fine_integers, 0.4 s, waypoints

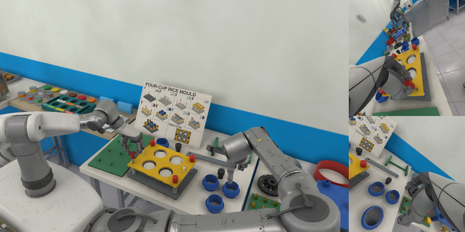R 593 -330 187, 0 0 -100, 100 -1 0, 77, tips 11 5 134, 26 97 136, 7 98 135, -11 43 71. L 527 112 138, 0 0 -100, -42 91 0, 13, tips 16 -35 134, 27 -65 135, 7 -65 135, -11 -46 60. Base. Camera -171 -496 893, 74 42 -52, 51 -86 3
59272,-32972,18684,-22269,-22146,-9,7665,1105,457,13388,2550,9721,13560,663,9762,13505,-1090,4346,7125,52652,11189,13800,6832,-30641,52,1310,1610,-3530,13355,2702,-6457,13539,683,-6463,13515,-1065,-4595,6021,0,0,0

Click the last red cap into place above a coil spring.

59268,-32929,18692,-22267,-22141,-9,7675,1122,460,13390,2557,9805,13577,661,9743,13504,-1091,4352,7089,52565,11262,13466,6849,-30655,-28,88,1918,-6401,12149,2298,-4790,12859,567,-5012,12785,-1066,-4687,6032,40,1,-2
